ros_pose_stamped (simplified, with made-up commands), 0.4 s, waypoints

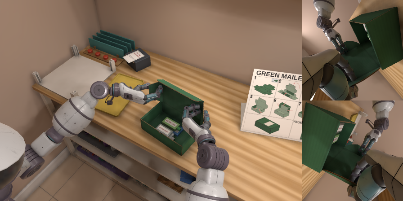R 825 -104 979, 98 15 -10, -15 99 -1, 11, tips 23 45 150, 30 72 152, 6 81 153. L 834 150 979, 97 -22 -10, 22 98 0, 16, tips 23 -44 149, 30 -75 151, 6 -85 152. Base. Camera 171 -375 1770, 53 44 -72, 61 -79 -4
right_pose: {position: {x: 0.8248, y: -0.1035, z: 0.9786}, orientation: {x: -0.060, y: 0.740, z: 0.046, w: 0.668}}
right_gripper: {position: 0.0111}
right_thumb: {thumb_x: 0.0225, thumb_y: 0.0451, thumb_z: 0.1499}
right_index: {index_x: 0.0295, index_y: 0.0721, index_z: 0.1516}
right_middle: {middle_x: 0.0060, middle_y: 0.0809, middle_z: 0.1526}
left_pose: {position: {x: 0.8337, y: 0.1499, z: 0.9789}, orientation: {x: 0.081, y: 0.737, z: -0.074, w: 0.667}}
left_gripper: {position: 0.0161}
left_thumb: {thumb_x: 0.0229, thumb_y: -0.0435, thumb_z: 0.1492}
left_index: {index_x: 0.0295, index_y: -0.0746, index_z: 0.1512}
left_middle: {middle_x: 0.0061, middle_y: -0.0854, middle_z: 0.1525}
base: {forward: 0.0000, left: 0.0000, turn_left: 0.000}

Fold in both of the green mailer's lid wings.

right_pose: {position: {x: 0.8218, y: -0.0941, z: 0.9778}, orientation: {x: -0.038, y: 0.741, z: 0.026, w: 0.669}}
right_gripper: {position: 0.0000}
right_thumb: {thumb_x: 0.0238, thumb_y: 0.0591, thumb_z: 0.1466}
right_index: {index_x: 0.0295, index_y: 0.0648, index_z: 0.1503}
right_middle: {middle_x: 0.0060, middle_y: 0.0738, middle_z: 0.1524}
left_pose: {position: {x: 0.8309, y: 0.1412, z: 0.9778}, orientation: {x: 0.057, y: 0.739, z: -0.052, w: 0.669}}
left_gripper: {position: 0.0000}
left_thumb: {thumb_x: 0.0239, thumb_y: -0.0563, thumb_z: 0.1472}
left_index: {index_x: 0.0295, index_y: -0.0661, index_z: 0.1503}
left_middle: {middle_x: 0.0061, middle_y: -0.0768, middle_z: 0.1517}
base: {forward: -0.0001, left: 0.0000, turn_left: 0.000}
